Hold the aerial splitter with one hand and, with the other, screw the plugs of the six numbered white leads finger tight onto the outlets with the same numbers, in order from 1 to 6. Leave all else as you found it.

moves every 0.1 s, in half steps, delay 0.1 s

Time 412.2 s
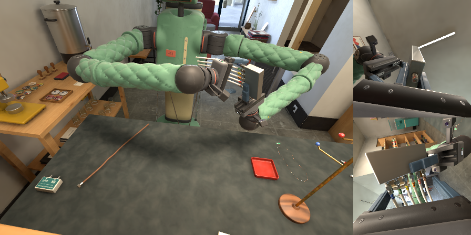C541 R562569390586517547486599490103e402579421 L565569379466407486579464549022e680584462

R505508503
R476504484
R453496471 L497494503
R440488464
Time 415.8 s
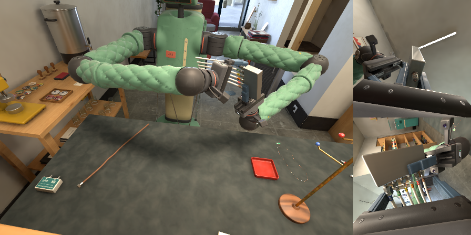C541 R559571388586517547486598489104e401581421 L565570379465407485578462550022e680585462

R489482497
R519488519e517498495 L501492504
R543500535e529500491
R553506542 Le495498491
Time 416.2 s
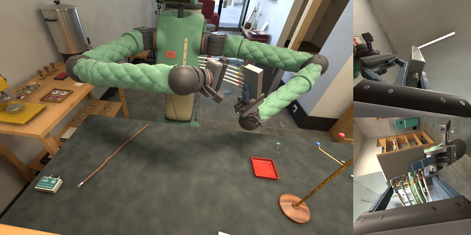C541 R556569386586517547486598490103e400580422 L565569379466407486579464549022e680585462

R550508539 L499496503
R531510524
R506518505
R476504483
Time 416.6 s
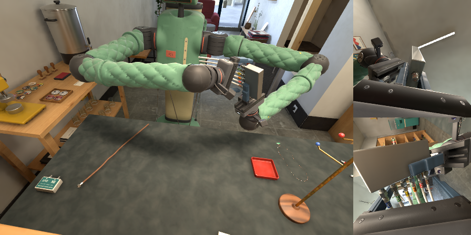C541 R566571393586517547486598490103e405579420 L566569380466407486579464549022e680584462

R453492471 L497494503
R442486464
R443486466
R462482479
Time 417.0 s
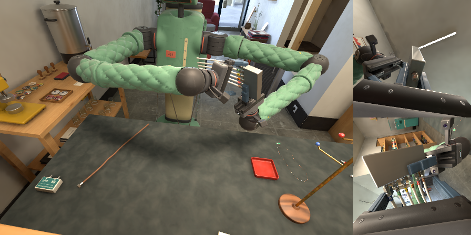C541 R559571388586517547486598489104e401580421 L565570379465408485578462550022e680585462

R487480498
R519488519
R542500535 L499494503
R553506540
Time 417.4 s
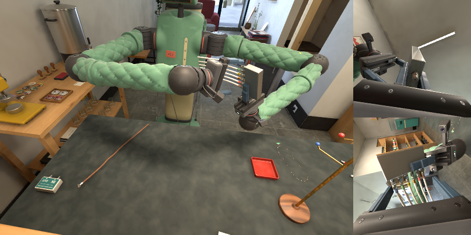C541 R556569386586517547486598489103e400579422 L565569380466407486579464549022e680585462

R550508539
R531512524
R506514505
R476504484
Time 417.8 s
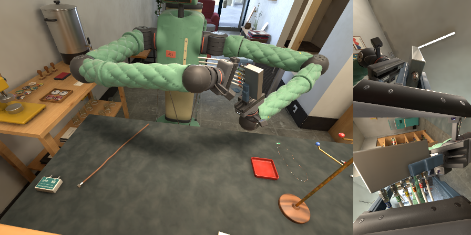C541 R566571393586517547486598490103e405580420 L566569380466407486579464549022e680585462

R453492471 L497494503
R442486464
R443484466501502497500 L499492504
R466468479501506497500
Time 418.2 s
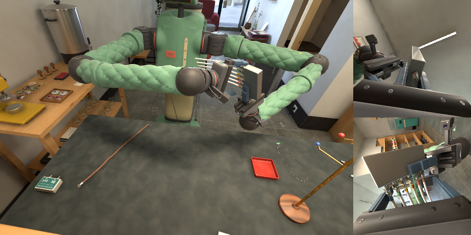C541 R559571388586518547486598489104e401581421 L565570379465408485578462550022e680585462

R488454495499510498500
R504452507493514504500 L501494504
R506466505489514512500
R505474503488514514500
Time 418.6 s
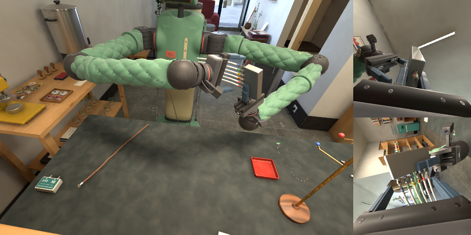C541 R555564385589518542485598489103e397576423 L565569379466407486579464549022e680585462

R504478499486514515500 L496496501
R504482499486514515500
R504482501486512515500e507428510
R506484505486512515500e508430512
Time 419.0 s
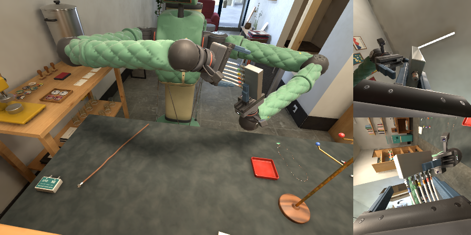C541 R557560385590531531474595482103e396561425 L565569379466407486579464549022e680585462

R505484503484510516500
R504490501479510521500
R502496499479510526500
R500498500485508517500
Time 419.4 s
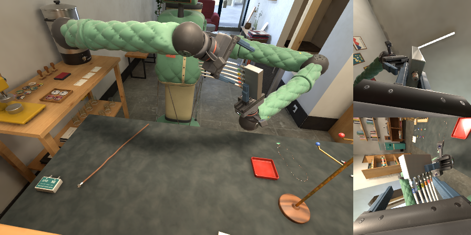C541 R558558384587545520461588474103e397545429 L565569379466407486579464549022e680585462

L497494503
R496500501
hold
hold
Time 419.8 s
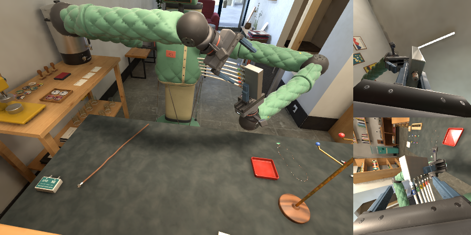C541 R558558384584552513453583469103e398536432 L565569380466407486579464549022e680585462

hold
hold
hold
hold
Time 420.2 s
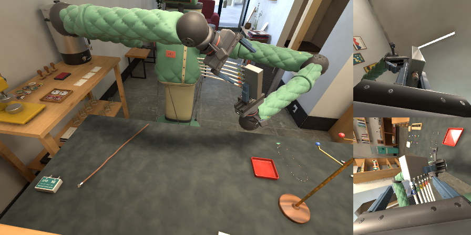C541 R558558384584552513453583469103e398536432 L565569380466407486579464549022e680585462

R497498505489502512460
R496500508479504521460
R497496509476504529460
R495498504478504530460
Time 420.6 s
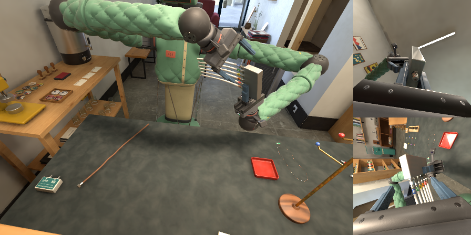C541 R558559384580559509447577465084e399529434 L565569379466407486579464549022e680585462

R496498501481502531460
R496500499481502531460
R496500499482502531472
R494496502481502531500
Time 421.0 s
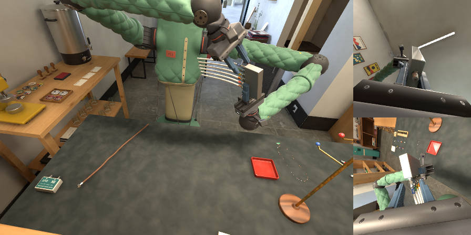C541 R558559385566575498432558456027e407512441 L565569380466407486579464549022e680585462

R495496504481502531500
R497496503481502531500
R496496501481502531500e572444528
R496498501482504531500
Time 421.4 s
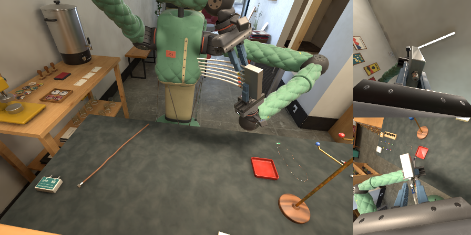C541 R557559384548587486421536450021e417498448 L565569380466407486579464549022e680585462

R494496502482504531500
R494498502482502529500
R496496501487500519500
hold
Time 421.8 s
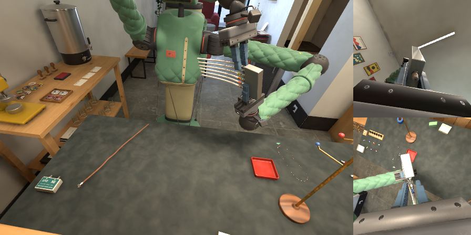C541 R557559384529592475415512449021e429487456 L565569379466407486579464549022e680585462

hold
hold
hold
hold
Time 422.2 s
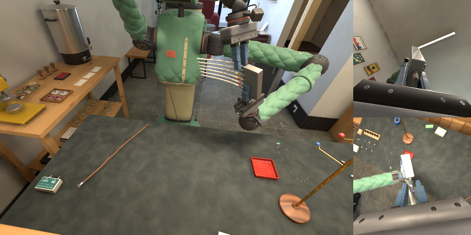C541 R557559384525593472415508449021e431485457 L565569379466407486579464549022e679585461

R499496504500500500479
hold
hold
hold
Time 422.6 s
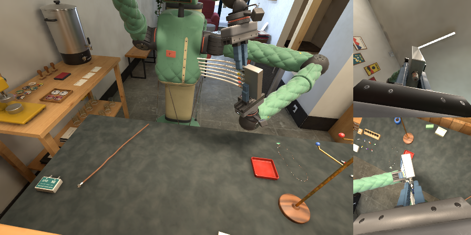C541 R557559384525593473415508449011e432485457 L565569379466407486579463549022e680584462

hold
hold
hold
hold
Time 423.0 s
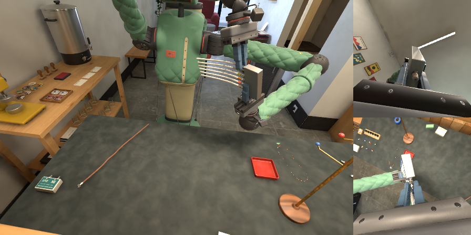C541 R557559384526593473415508449011e431485457 L565569379466407486579463549022e680584462

R497496503507500489500
R499496503514500477500
R496498501518498469500
R497498503518498469500
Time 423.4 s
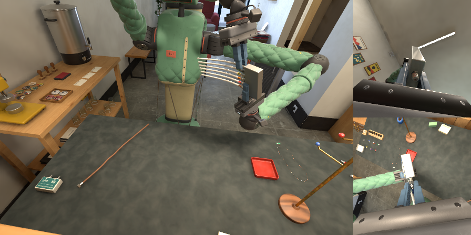C541 R557559384533592477416517449011e427489454 L565569380466407486579463549022e680584462

R500498506519498469500
R502496508519498469500
R504496505519498469500
R502496506519498467500
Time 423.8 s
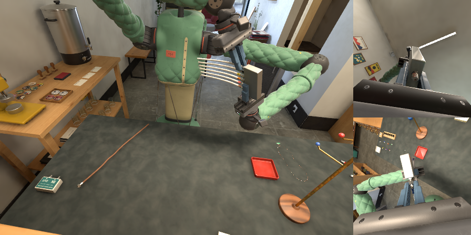C541 R557559384552585489423541452011e415501447 L565569379465407485579463549022e680584462

R499496504517498467500
R499496504519498467500
R501496504519498469500
R502496506519498469500
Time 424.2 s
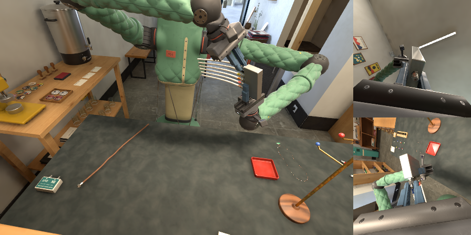C541 R558559384569572500435563457011e405515439 L565569379465407486579463549022e680584462

R502494506519498469500
R500494506518498469500
R499496504510498480500
hold
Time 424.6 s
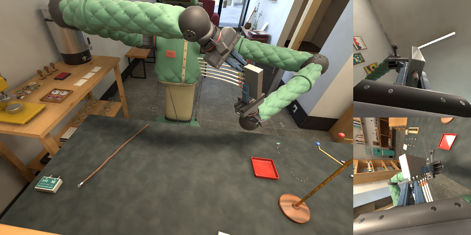C541 R558559385583555509450580466012e397532433 L565569379466407486579463549022e680584462

R502494506501500497500
hold
hold
R496498501
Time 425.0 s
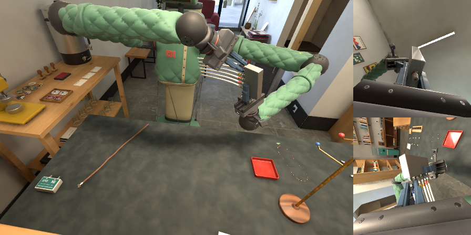C541 R558558385585552510454582468012e396536432 L566569380466407486579464549022e680585462

Re510508493
R499498503500500500514
R499496504
hold
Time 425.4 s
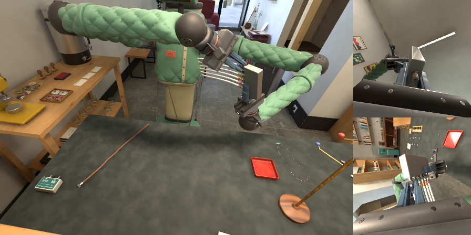C541 R558559385585552510454583468012e396535433 L565569379466407486579464549022e680585462

hold
hold
hold
R482486502500500500540
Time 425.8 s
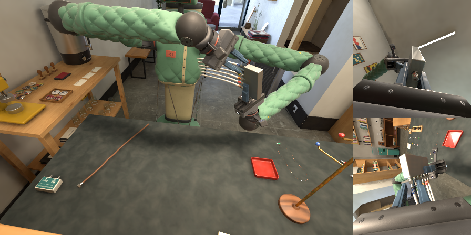C541 R558559385585552510454583468026e396535433 L565569379466407486579464549022e680585462

R464476499500500500540
R447470492501504502531
R440472483502510508500 L494494502
R439480473504516513500 L487500498505500494500
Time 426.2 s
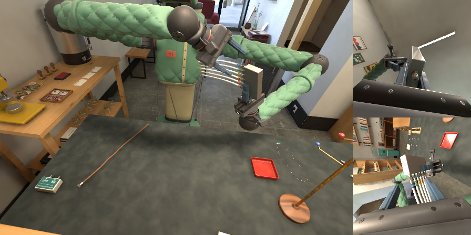C541 R551555383585553509452582469066e392534435 L565569379466407486579464549022e680585462

R443488466506524519500 L474504491508498491500
R446498461507528523500 L462510487512498486500
R445498459508530525500 L450514482515498481500
R444500457508530525500 L445516480516496478500
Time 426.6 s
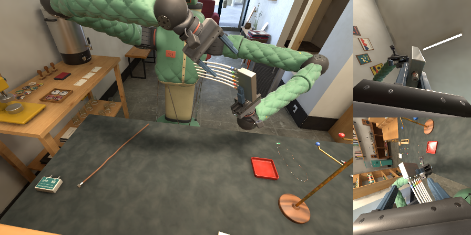C541 R539553376577564498437576482078e389522443 L560571377459411480575455548022e679584461

R444498457508532525500 L443516478518496477500e486490477
R446504461508532525500e523464512 L443518478518496477500e485486480
R449510466508532525500e541444523 L443518480518496477500e485488480
R454520468508532527500 L441520481517496476500e482492476
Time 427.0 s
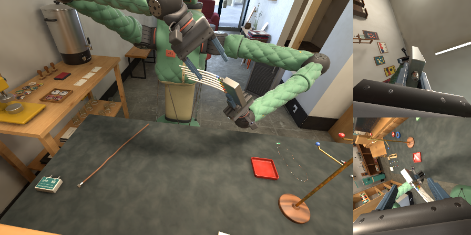C541 R528555367564576487424564502078e391510449 L548576372446422469566438543022e678582459

R462520474507530527500 L444516482518496477500
R464528478508530525500 L448518481518496477500
R461532477508532525500 L443520478518496477500
R461530477508532525500 L443520478516498478500
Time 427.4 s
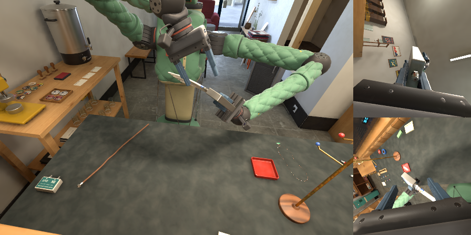C541 R520560361545587480416549524078e400497455 L537581368436436458553423536022e676580456

R464530478508530525500 L443518480516498478500e478482471
R464530480508530527500 L446520481518496477500e473478469
R465530482508530527500 L446518481518496477500
R463526482508532525500e568492483 L446518481518496477500
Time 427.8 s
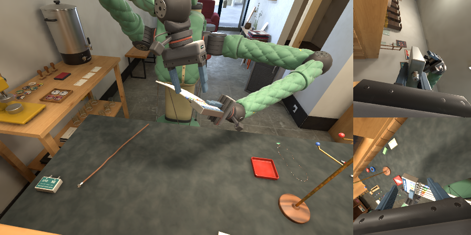C541 R513567355524594478417532545078e411490458 L526586363428452450539412527022e672577451

R463530482508532525500e551514469 L446520481516496478500
R462528480508530525500e544528461 L444520482516496478500
R462532480508530525500e537538452 L446520481516496478500
R465532484508530525500e534546449 L446520483518496477500
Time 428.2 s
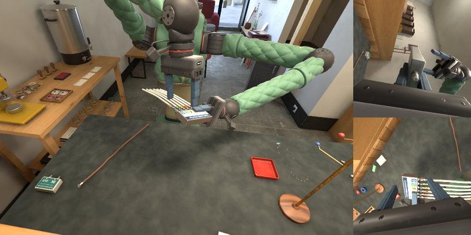C541 R506574351503598481425515564078e421489456 L515591359423470443524404517022e667572445

R469532487507528523500e530550449 L449518485518496477500
R476540491505522517500e519556448 L449520485516496478500
R483544493504514511500e508556451 L451518484515496481500
R489546497e504548459 L456514487514498483500
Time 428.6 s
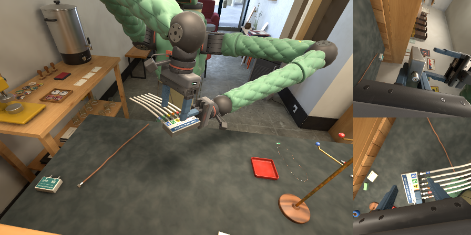C541 R500582348487598487436502577078e424496448 L505596355422490439508401506022e658562438

R494540502e507536470 L468510491510498486500
R499522504e510526478 L482504497506498492500
R501504504
hold
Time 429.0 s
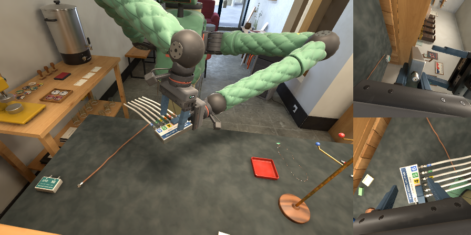C541 R500589347485598488437500578078e424501445 L500599352422500437500400500022e651552434

hold
hold
hold
hold
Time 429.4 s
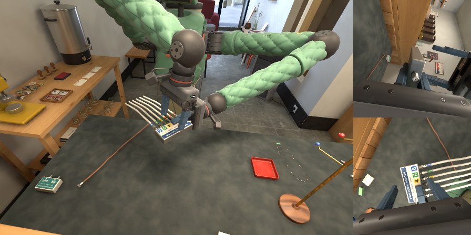C541 R500589347485598488437500578078e424501444 L500599353422500437500400500022e650551434

hold
hold
hold
R501510504500500500492
R501522504
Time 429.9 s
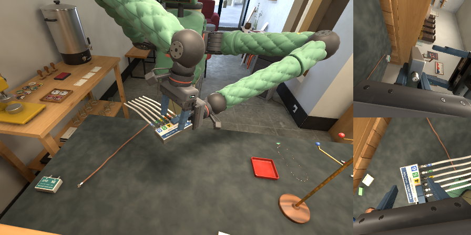C541 R500589347485598488437500578078e423501444 L500599353422500437500400500022e650551434

R501530504
R501526504
R501522504
R499516503
